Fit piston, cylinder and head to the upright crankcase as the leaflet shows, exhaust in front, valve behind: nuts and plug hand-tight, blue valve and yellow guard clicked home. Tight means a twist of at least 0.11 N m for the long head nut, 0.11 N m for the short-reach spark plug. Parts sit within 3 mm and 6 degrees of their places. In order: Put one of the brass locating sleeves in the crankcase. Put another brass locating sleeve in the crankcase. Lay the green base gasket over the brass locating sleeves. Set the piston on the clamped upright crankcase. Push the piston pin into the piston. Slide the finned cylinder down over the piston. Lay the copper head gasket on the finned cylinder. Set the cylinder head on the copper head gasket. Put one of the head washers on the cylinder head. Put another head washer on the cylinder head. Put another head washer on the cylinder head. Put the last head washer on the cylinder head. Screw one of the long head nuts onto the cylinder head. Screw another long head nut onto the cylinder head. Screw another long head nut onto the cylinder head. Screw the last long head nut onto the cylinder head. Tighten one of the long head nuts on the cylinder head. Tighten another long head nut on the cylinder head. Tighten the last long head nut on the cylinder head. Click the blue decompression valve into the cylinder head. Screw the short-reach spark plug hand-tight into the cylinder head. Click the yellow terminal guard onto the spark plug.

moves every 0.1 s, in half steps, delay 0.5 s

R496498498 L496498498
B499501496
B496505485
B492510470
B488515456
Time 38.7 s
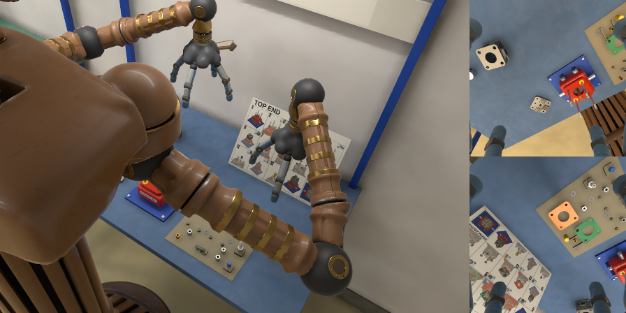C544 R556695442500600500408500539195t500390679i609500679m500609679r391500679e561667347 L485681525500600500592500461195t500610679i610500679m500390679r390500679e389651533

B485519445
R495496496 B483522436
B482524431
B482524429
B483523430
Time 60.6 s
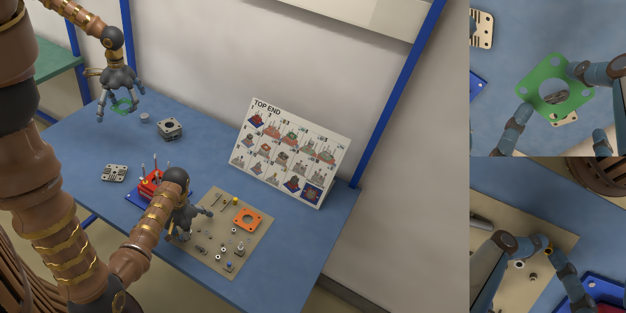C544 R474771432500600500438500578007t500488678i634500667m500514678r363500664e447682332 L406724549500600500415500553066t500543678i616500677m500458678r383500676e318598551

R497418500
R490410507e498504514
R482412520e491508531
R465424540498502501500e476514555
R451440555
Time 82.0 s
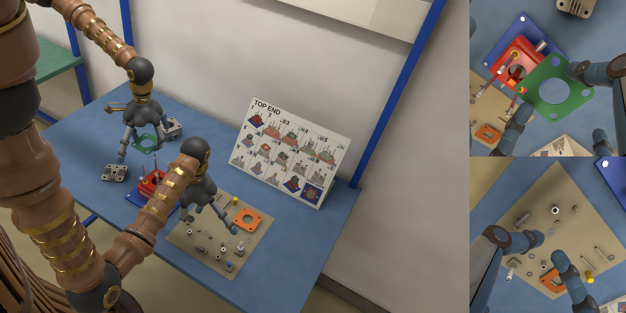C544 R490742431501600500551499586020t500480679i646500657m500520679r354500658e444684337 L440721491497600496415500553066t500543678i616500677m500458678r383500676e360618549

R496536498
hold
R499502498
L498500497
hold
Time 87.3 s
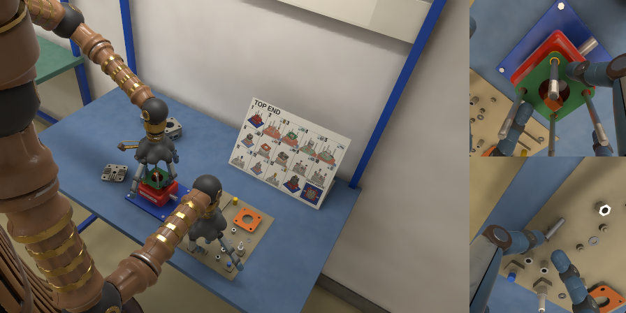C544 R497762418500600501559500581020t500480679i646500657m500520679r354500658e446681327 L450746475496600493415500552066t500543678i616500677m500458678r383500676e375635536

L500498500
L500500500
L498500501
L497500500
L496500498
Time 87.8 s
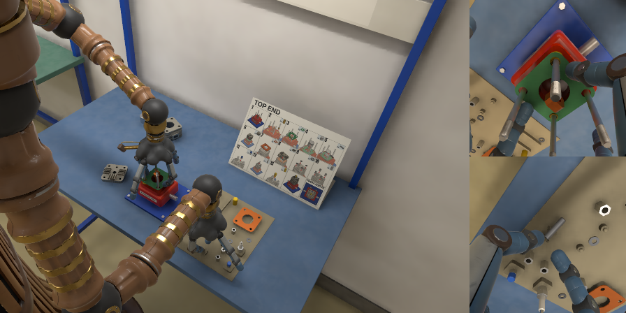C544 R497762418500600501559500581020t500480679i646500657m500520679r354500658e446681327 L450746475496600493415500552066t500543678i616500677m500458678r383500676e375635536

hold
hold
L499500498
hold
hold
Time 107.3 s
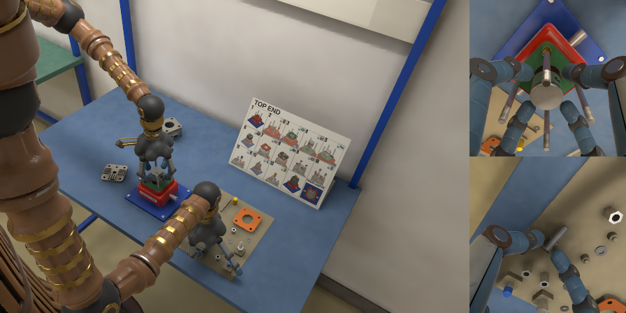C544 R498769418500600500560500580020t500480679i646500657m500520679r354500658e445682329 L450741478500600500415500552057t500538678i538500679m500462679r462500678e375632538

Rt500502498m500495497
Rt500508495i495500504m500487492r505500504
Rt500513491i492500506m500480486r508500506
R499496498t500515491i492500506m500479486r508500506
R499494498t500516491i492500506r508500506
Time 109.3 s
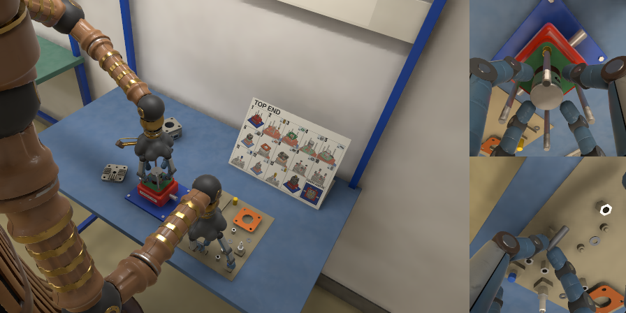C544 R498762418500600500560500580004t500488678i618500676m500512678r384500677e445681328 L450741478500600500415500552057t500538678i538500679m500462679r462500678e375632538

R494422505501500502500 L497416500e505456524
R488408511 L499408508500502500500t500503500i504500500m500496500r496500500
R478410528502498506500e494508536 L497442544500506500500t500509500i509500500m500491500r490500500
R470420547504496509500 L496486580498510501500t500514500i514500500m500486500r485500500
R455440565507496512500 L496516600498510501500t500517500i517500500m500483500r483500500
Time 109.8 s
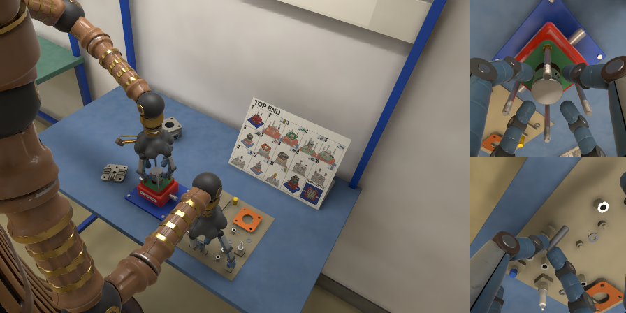C544 R498758418500600500560500580004t500488678i617500677m500512678r384500677e445681327 L450737478500600500415500552057t500538678i538500679m500462679r462500678e375631539

R448460578509496513500 L495528605500510500500t500517500i518500500m500482500r482500500
R444474583511494515500 L494532604500512500500
R443482581509496516500 L497530601502512499500e481480511
R443486581509496516500 L499530600502510499500
R443486581511496515500 L497530598500510500500
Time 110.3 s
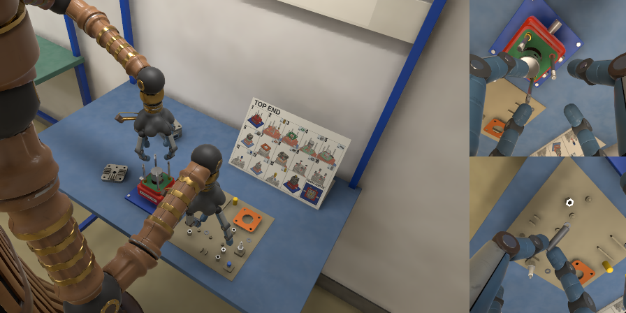C544 R492736426495600504558500581004t500488678i617500677m500512678r384500677e444682333 L450723489500600500418500557079t500550679i549500679m500452679r451500678e371620546

R444488580511496515500e440494598 L496530600502512499500
R446492579509496513500e444490593 L497530601502512499500
R455512565508496511500e461490568 L499530600502510499500
R469532545507498507500e479492540 L497530598502510499500
R482546523505498504500e492496516 L498530596503512500500
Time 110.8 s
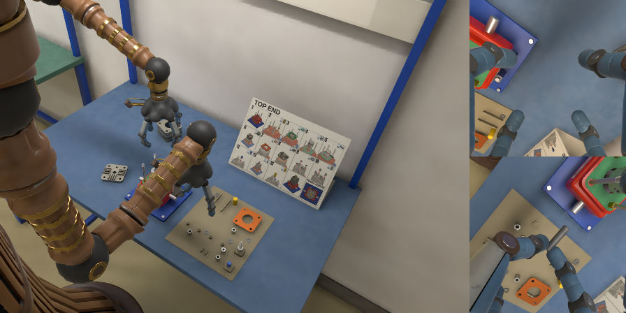C544 R477730450480597512555500584004t500488678i617500677m500512678r384500677e432686356 L450733518500600499424500565108t500564679i564500679m500437679r436500678e363615549

R492552506 L499528597503512500500
R500550497 L499528594502510499500
R501542494 L495530585502508499500
R499522496 L496536552e525524484
L500538520504502499500
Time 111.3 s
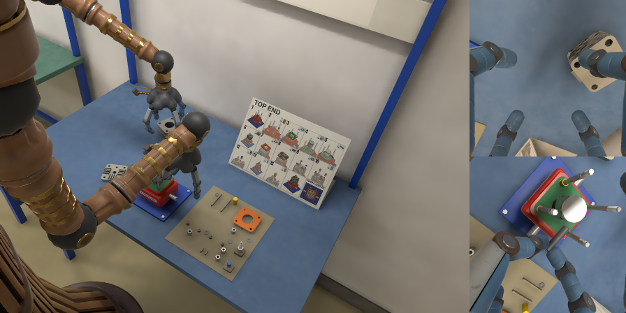C544 R465732467470594518552500585004t500488678i617500677m500512678r384500677e420684375 L449741544500600499431501573108t500564679i564500679m500436679r436500678e361615550

L500524500
L499504496502500499500
hold
hold
hold
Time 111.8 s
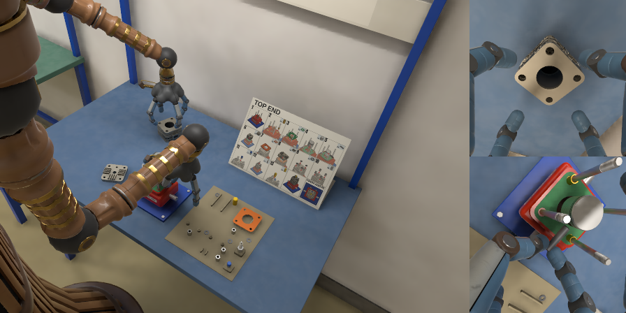C544 R465744469469593519552500586004t500488678i617500677m500512678r384500677e421684373 L449751568500600499438501578108t500564679i564500679m500436679r436500678e366620547

hold
R499500496
R501500494 L501498494
hold
hold
hold
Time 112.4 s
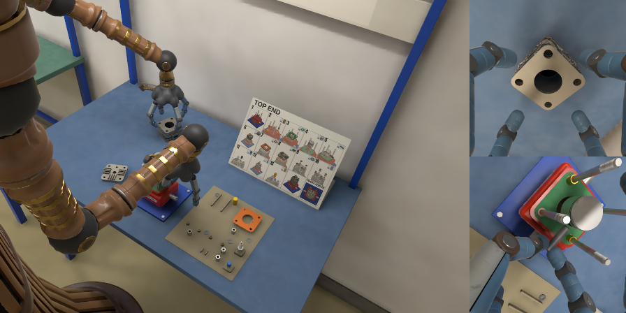C544 R465744469470593519552500586004t500488678i617500677m500512678r384500677e422684373 L449753568500600500438500579108t500564679i564500679m500436679r436500678e367622546

R498500497502498503500
R496500498504498505500
R497498500504498505500
R497498500
R496498498500500500500
R493498497
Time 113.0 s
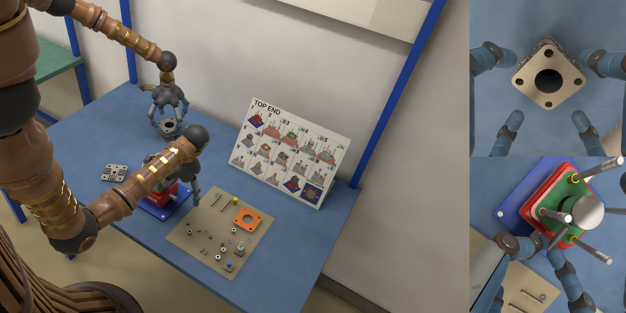C544 R465744468469593519551499586004t500488678i617500677m500512678r384500677e422684372 L449753568500600500438500579108t500564679i564500679m500436679r436500678e367622546

R494498499
R494500499
R494500499 L500496497
R496498498
hold
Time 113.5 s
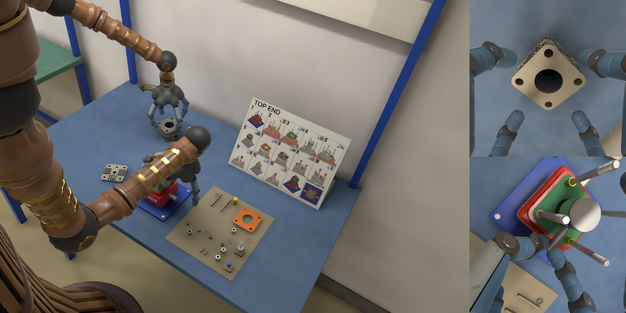C544 R464744469467592520550500586004t500488678i617500677m500512678r384500677e421684373 L449754568500600500438500579108t500564679i564500679m500436679r436500678e367622546

R498498497
hold
hold
R496498498
R493498500
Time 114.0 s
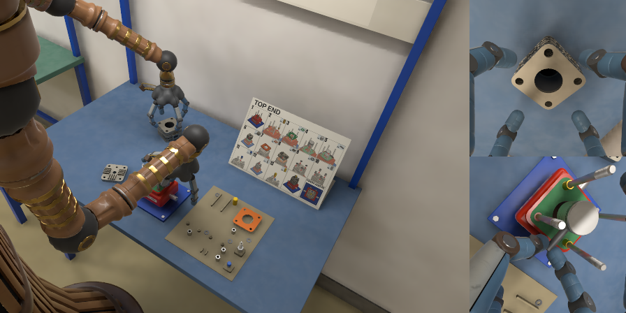C544 R463744470467592520550500586004t500488678i617500677m500512678r384500677e421684373 L449753568500600500438500579108t500564679i564500679m500436679r436500678e367622546

R491500501
R491500501
hold
hold
R498498497
hold
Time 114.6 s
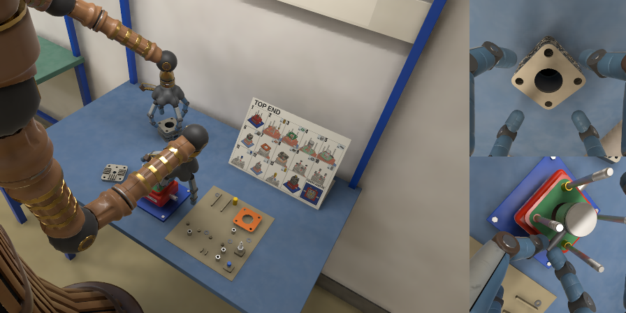C544 R462744470467592520550500586004t500488678i617500677m500512678r384500677e421684373 L449753568500600500438500579108t500564679i564500679m500436679r436500678e367622546

Rt500512493i499500500m500485491
Rt500504498m500495497
Rt500499500i501500500m500501500
Rt500498500i501500500m500501500
Rt500498500m500501500
Rt500498499m500502499
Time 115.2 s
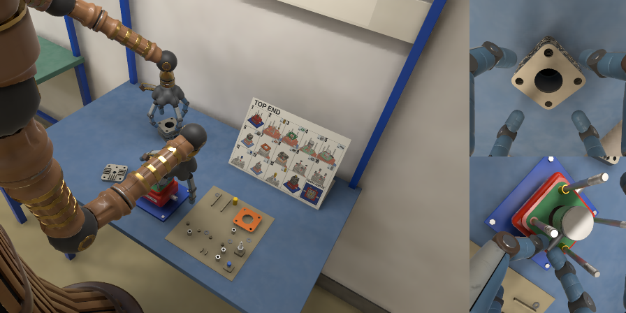C544 R461744471467592520550500586004t500488678i617500677m500512678r384500677e421684373 L449753568500600500438500579108t500564679i564500679m500436679r436500678e367622546

Rt500495499i505500497m500505499r494500497
Rt500494500i516500491m500506500r483500491
Ri517500490r477500486
Ri516500489r480500486
R499498496499500498500i514500490r488500491
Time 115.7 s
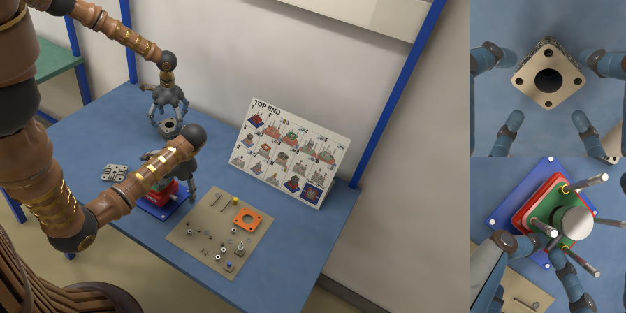C544 R461744471467592520550500586009t500486679i617500677m500514679r384500677e421684373 L449753568500600500438500579108t500564679i564500679m500436679r436500678e367622546

R499490496492500489500i512500491r492500493
R498482497485500476500r495500496
R496476498481500467500i503500497r496500497
R498474497480500465500
R498462497482500469500
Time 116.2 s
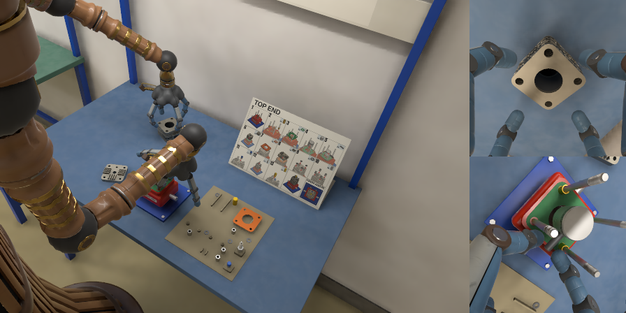C544 R461744471467592520550500586021t500480679i635500666m500520679r361500664e421684373 L449753568500600500438500579108t500564679i564500679m500436679r436500678e367622546

R499448498486498473500e471492536
R499430498491492484500r499500499e472490540
R494424499496484495500t500497500m500503500e481490539
R491450501499466498500t500492500m500509500e490492527
R486482505500446500500t500486500m500514500
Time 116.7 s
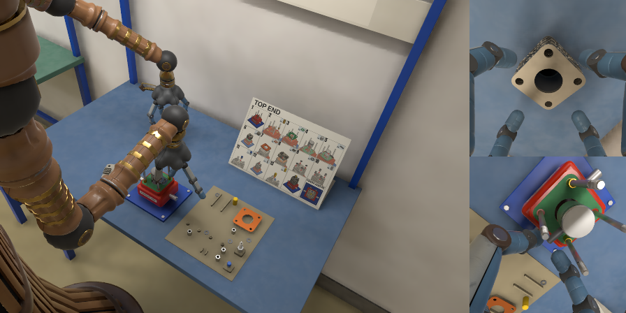C544 R462739470491599505551500586021t500480679i645500658m500520679r354500658e419684375 L449753568500600500438500579108t500564679i564500679m500436679r436500678e367622546

R484496505498436501500t500483500m500517500
R485500506500436500500t500482500m500518500
R483500507500436500500t500483500m500519500
R482498506500436500500t500483500m500519500
R483498507500438500500t500483500m500519500
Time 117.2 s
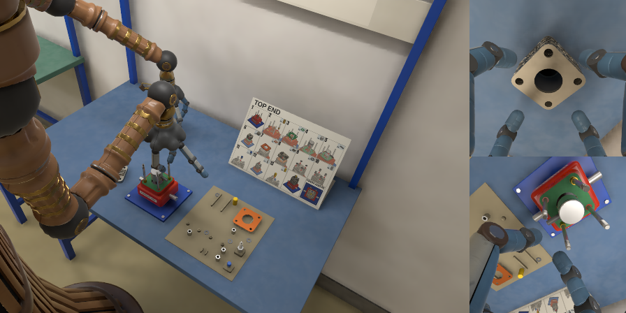C544 R460724471500600501532499595031t500474679i646500658m500525679r355500659e414682381 L449753568500600500438500579108t500564679i564500679m500436679r436500678e367622546

R483498507500438500500t500487500m500514500e495496511
R483498507501438502500m500509500e495496511
R482498506503438500500e499498508
R485498506502438499500
R485504506500444500500
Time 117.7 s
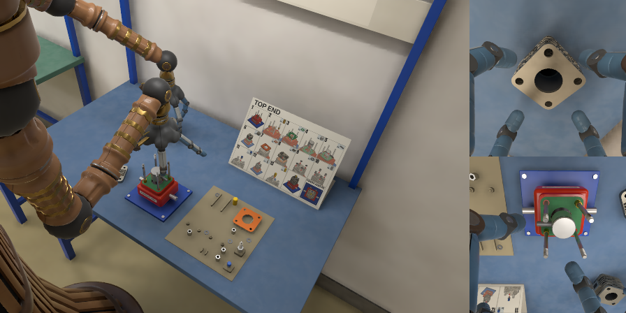C544 R456724473500600500477500597080t500450679i646500658m500549679r355500659e416682381 L449753568500600500438500579108t500564679i564500679m500436679r436500678e367622546

R490528503500464500500
R496554498500486500500
R499564496
R499564496503500500500
R499556496
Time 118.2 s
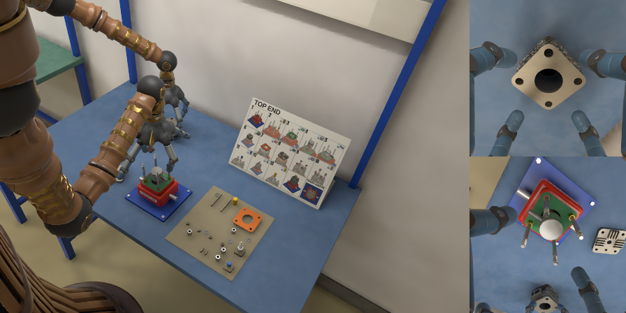C544 R451724477500600500422500562107t500437679i646500658m500564679r355500659e416682382 L449753568500600500438500579108t500564679i564500679m500436679r436500678e367622546

R499544496
R499524496
Rt500503500m500497500
Rt500508500m500492500
Rt500512500m500488500
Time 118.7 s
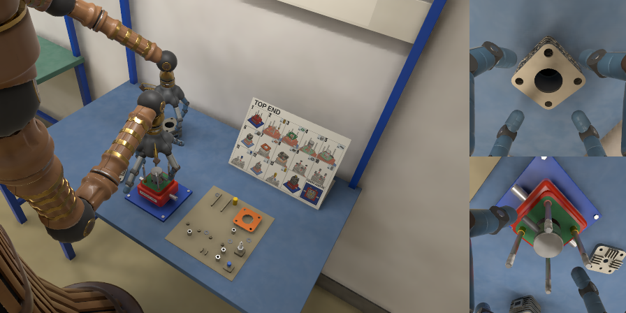C544 R451739477500600500415500552107t500437679i646500658m500564679r355500659e418683379 L449753568500600500438500579108t500564679i564500679m500436679r436500678e367622546

Rt500512500m500488500
Rt500512500m500488500
Rt500512500m500488500
Rt500512500m500488500
Rt500512500m500488500
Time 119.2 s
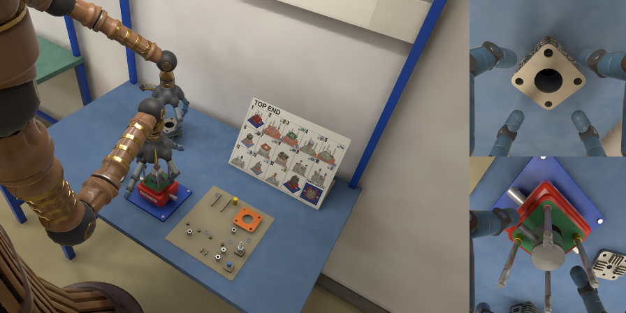C544 R451743477500600500415500553098t500442679i646500658m500559679r355500659e419683377 L449753568500600500438500579108t500564679i564500679m500436679r436500678e367622546

Rt500512500m500488500
Rt500512500m500488500
Rt500506500m500489500
Rt500505500m500494500
Rt500502499m500498499
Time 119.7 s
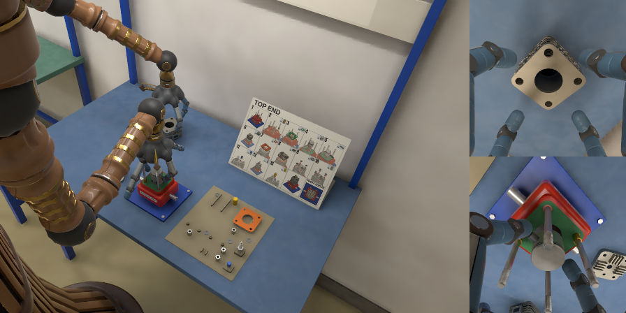C544 R451743477500600500415499553060t500461679i646500658m500541679r355500659e419683377 L449753568500600500438500579108t500564679i564500679m500436679r436500678e367622546

Rt500506497i498500502m500494496r501500500
Rt500508495i492500506m500489494r504500503
Rt500509496m500488494r508500506
Ri492500506r507500505
R499498498i492500506r505500503
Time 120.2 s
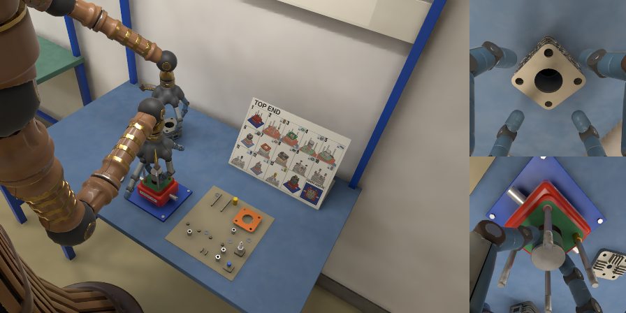C544 R451743477500600500415499553037t500473680i646500658m500529680r355500659e419683377 L449753568500600500438500579108t500564679i564500679m500436679r436500678e367622546

Ri492500505r501500501
Ri492500505r499500499
Ri492500505
Rt500506497i495500503m500491496r499500500
Rt500502499i501500500m500497499r500500501
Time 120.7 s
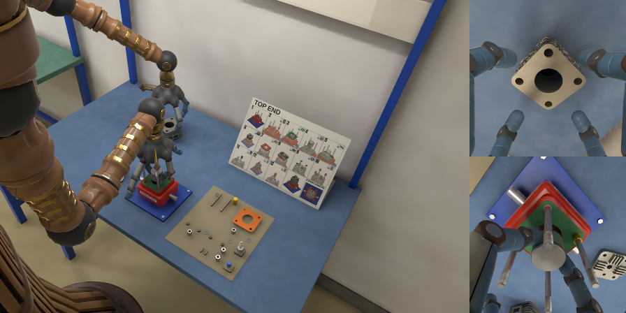C544 R451744477500600500415499553035t500474679i638500664m500529679r368500669e419683377 L449753568500600500438500579108t500564679i564500679m500436679r436500678e367622546

Rt500499500i505500497m500501500r502500502
Rt500499500m500501500r502500501
Rt500498500m500502500
Rt500498500m500502500
Rt500493500i503500498m500506500r494500496
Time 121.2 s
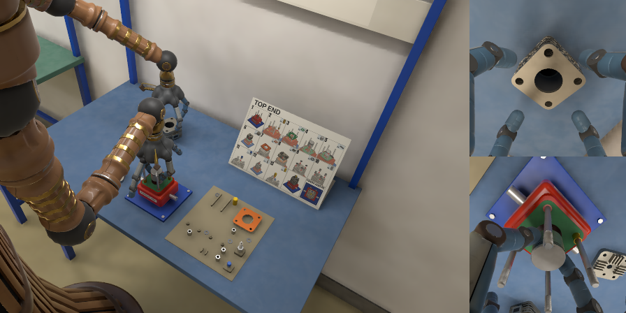C544 R451743477500600500415500553035t500474679i626500672m500529679r370500670e419683377 L449753568500600500438500579108t500564679i564500679m500436679r436500678e367622546

Rt500490500i508500494m500508500r485500490
Ri511500492r487500491
Ri510500493r483500487
Ri507500495r489500491
Ri504500497r491500492
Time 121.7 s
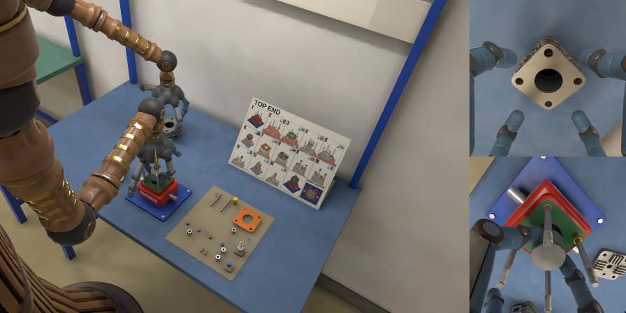C544 R450743477500600500415499553041t500471679i631500668m500531679r377500675e419683377 L449753568500600500438500579108t500564679i564500679m500436679r436500678e367622546

Ri502500498r492500493
Rr492500493
Rr492500493
Ri503500497r496500497
hold
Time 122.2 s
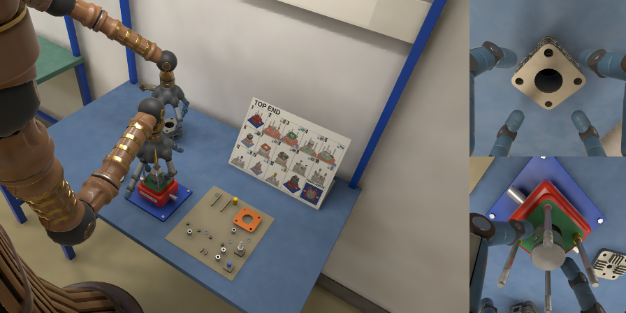C544 R450743477500600500415499553058t500461679i644500659m500539679r361500664e419683377 L449753568500600500438500579108t500564679i564500679m500436679r436500678e367622546

R499494496
R499472496
R500446497
R500420497
R504404495e483490537
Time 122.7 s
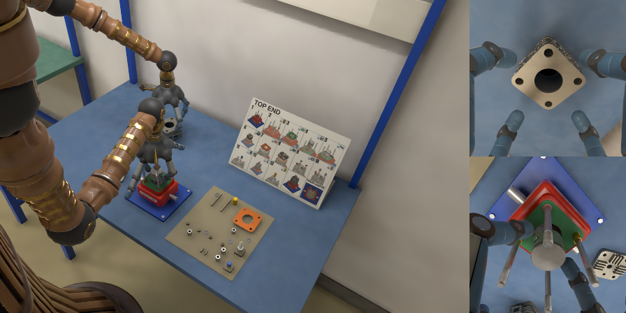C544 R451743477500600500415499553058t500461679i643500661m500539679r354500658e419683377 L449753568500600500438500579108t500564679i564500679m500436679r436500678e367622546

R521412492
R544434485t500498500m500502500
R572474477t500492500m500508500
R590512474t500487500m500513500
R598532471t500483500m500517500
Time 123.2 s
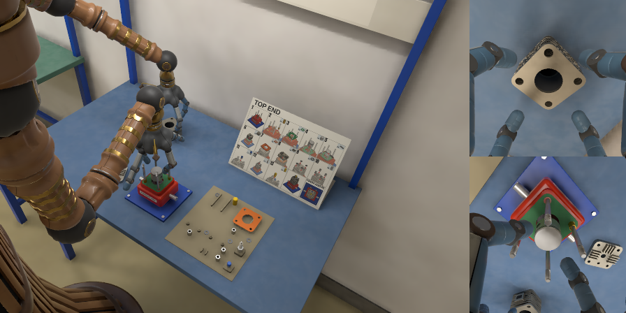C544 R451730477500600501415499553058t500461679i643500660m500539679r354500657e419683379 L449753568500600500438500579108t500564679i564500679m500436679r436500678e367622546

R596532469t500485500m500516500
R595532471
R595530471500500497500e518492524
R595530471e518490529
R595532471e524488530
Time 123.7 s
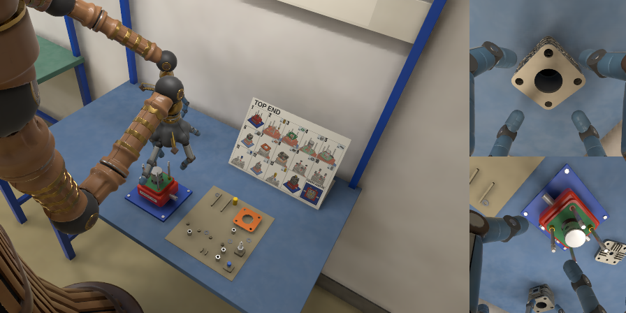C544 R468722472499600500415499553077t500451679i643500660m500548679r354500657e420682384 L449753568500600500438500579108t500564679i564500679m500436679r436500678e367622546

R598532471
R598530471
R595532471
R595532471
R595532471
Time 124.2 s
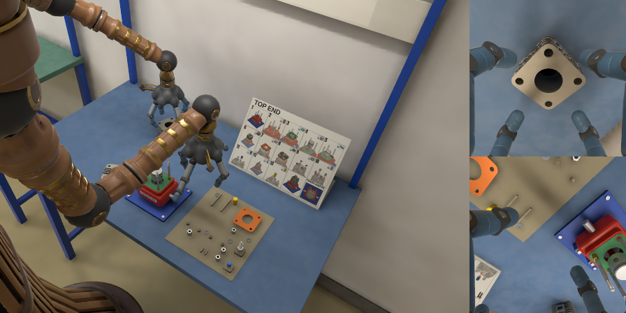C544 R494731465499600500415499552102t500439679i643500660m500561679r354500657e425680388 L449753568500600500438500579108t500564679i564500679m500436679r436500678e367622546

R590536471e548476539
R572546477
R549554486
R527558490
R511560495
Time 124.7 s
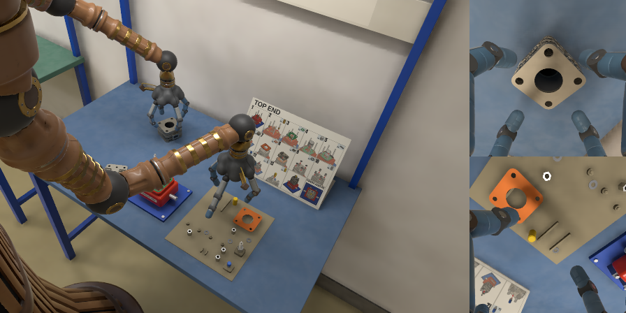C544 R521740458498600500415499552103t500439679i643500660m500561679r354500657e435676396 L449753568500600500438500579108t500564679i564500679m500436679r436500678e367622546

R500554497
R498544497
R498524497
R499506498
hold
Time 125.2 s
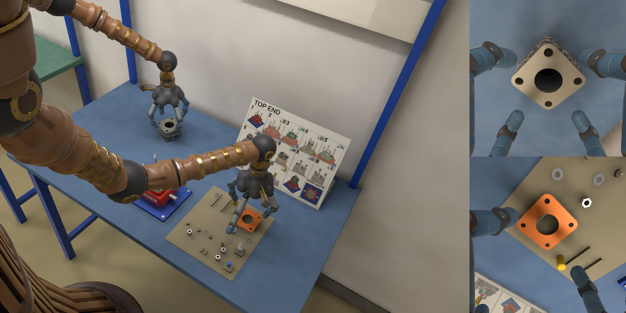C544 R536754453499600500415499552103t500439679i643500660m500561679r354500657e446672402 L449753568500600500438500579108t500564679i564500679m500436679r436500678e366622546

hold
L500516497
L500532497
L500536497
L500530497
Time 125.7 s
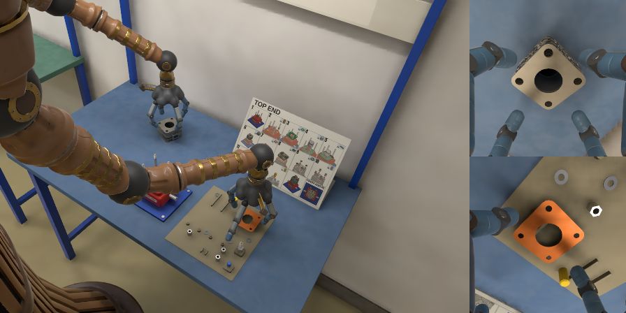C544 R536762453500600500415500553103t500439679i643500660m500561679r354500657e447672401 L449753568500600500438500579108t500564679i564500679m500436679r436500678e366622546

L499518496
hold
hold
hold
hold
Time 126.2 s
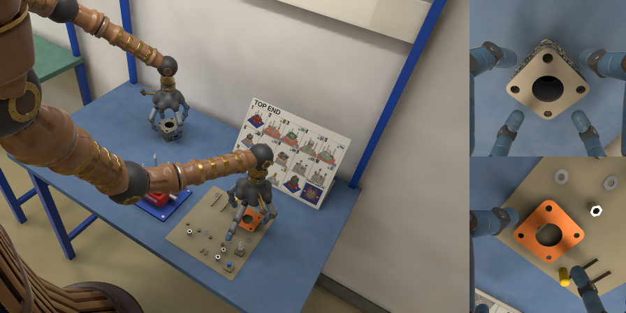C544 R536762453500600500415500553103t500439679i643500660m500561679r354500657e447672401 L449760568500600499438500579108t500564679i564500679m500436679r436500678e369626543

Lt500495500i495500500m500505500r504500500
hold
Lm500505500r504500500
Lt500496500i495500500m500505500r504500500
Lt500496500i495500500m500505500r504500500
Lt500496500i495500500m500505500r504500500
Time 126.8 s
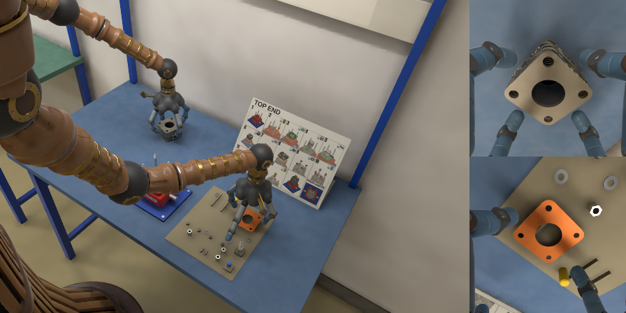C544 R536762453500600500415500553103t500439679i643500660m500561679r354500657e447672401 L449762568500600500438500579108t500564679i564500679m500436679r436500678e370628542

Lt500496500i495500500m500505500r504500500
Lt500496500i495500500m500505500r504500500
Lt500496500i495500500m500505500r504500500
Lt500499500i495500500m500505500r504500500
Lt500501500i501500500m500501500r504500501
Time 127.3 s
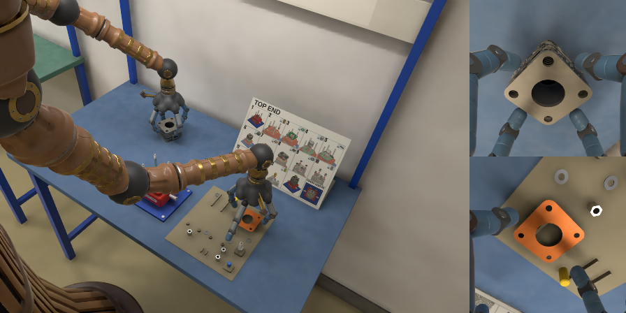C544 R536762454500600500415500553103t500439679i643500660m500561679r354500657e447672401 L449762568500600500438500579094t500557679i557500679m500443679r442500678e370628542

Lr504500501
Lm500500499r504500500
Lt500493498i488500497m500511497r509500497
Lt500485496i477500493m500522493r519500493
L498486497t500479493i469500489m500530489r528500489
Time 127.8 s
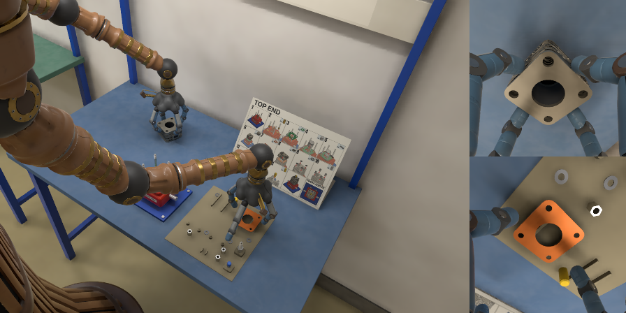C544 R536762453500600500415500553103t500439679i643500660m500561679r354500657e447672401 L449762568500600500438500579085t500553679i552500679m500449679r447500678e370628542

L498466497m500528490e501478512
L501440492500502500500t500481494e494460522
L500416480500506500500e481450529
L501414457500516500500e480450527
L501430427500528500500e485456521
L503444406498534501500e498466514
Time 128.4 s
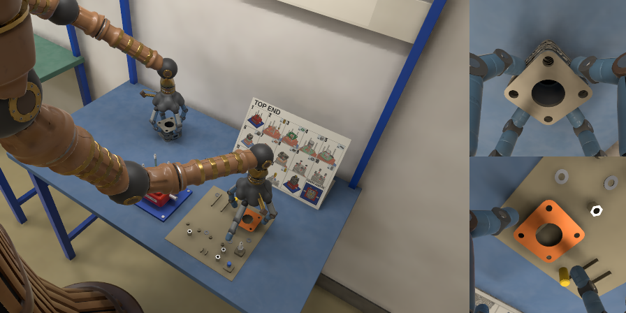C544 R536762454500600500415500553103t500439679i643500660m500561679r354500657e447672401 L449760568500600500438500579080t500551678i550500678m500452678r451500678e369627542

R499500496 L501448403498536501500e501468512
L502450404498536501500e507468510
L501452403498536501500e513470508
L501450403498536501500e519472506
L501450403498536501500e525472504
